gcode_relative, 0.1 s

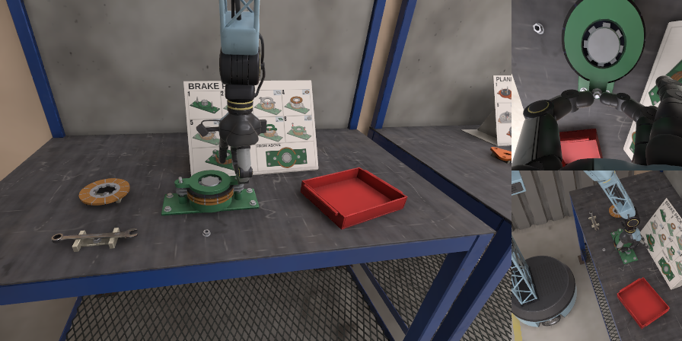R 617 -413 77, 0 -1 -100, 100 0 0, 8, tips 0 -17 157, 30 107 170, 0 15 160, -30 109 169. Base. Camera -1 -283 447, 84 -24 -49, -25 -97 4

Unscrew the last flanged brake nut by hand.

G91 G1 X0.1 Y0.5 Z-0.4 A0.0 B0.0 C-10.5 S10.9
M100 (thumb) 0.0 -1.2 0.0
